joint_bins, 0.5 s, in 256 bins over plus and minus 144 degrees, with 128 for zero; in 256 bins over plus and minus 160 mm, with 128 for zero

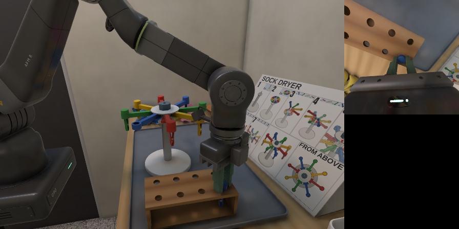R joints 15 52 68 0 60 -135, 618 -219 90, 0 0 -100, 87 50 0, 22. Torso joints 473. Base. Camera 461 -539 396, 13 92 -36, 99 -16 -4

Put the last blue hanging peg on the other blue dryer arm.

128 125 127 128 132 128 0 128 128 128 128
